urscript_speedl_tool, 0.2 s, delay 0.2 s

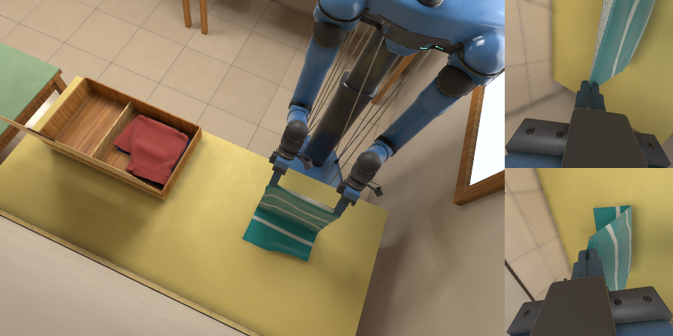R 180 1095 404, -23 82 -52, 33 57 75, 5. L 415 1095 300, -24 82 -53, 34 58 74, 3. Base. Camera 1403, 8 92 39, 100 -9 0

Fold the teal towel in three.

speedl(in_tool([-0.002, -0.171, -0.021, 0.09, 0.00, 0.00]), a=5) # right
rq_move(255) # right
speedl(in_tool([0.000, -0.169, -0.022, 0.09, 0.00, 0.00]), a=5) # left
rq_move(255) # left
set_base([0.000, 0.000, 0.00])
